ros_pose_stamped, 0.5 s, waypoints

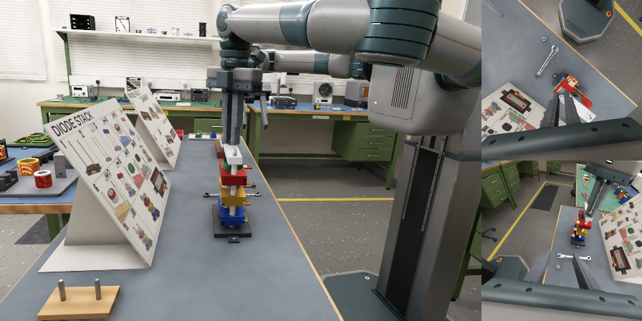R 534 -94 196, 8 74 -66, 99 -11 0, 56. L 653 108 196, 0 0 -100, -65 76 0, 12. Camera 820 830 365, -25 -93 -29, -97 24 5
right_pose: {position: {x: 0.5336, y: -0.0938, z: 0.1956}, orientation: {x: -0.679, y: -0.609, z: -0.305, w: 0.274}}
right_gripper: {position: 0.0560}
left_pose: {position: {x: 0.6531, y: 0.1082, z: 0.1960}, orientation: {x: -0.347, y: 0.938, z: 0.001, w: 0.003}}
left_gripper: {position: 0.0122}

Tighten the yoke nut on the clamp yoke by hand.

right_pose: {position: {x: 0.5335, y: -0.0936, z: 0.1957}, orientation: {x: -0.679, y: -0.609, z: -0.305, w: 0.273}}
left_pose: {position: {x: 0.6529, y: 0.1089, z: 0.1960}, orientation: {x: -0.356, y: 0.935, z: 0.002, w: 0.002}}
left_gripper: {position: 0.0262}
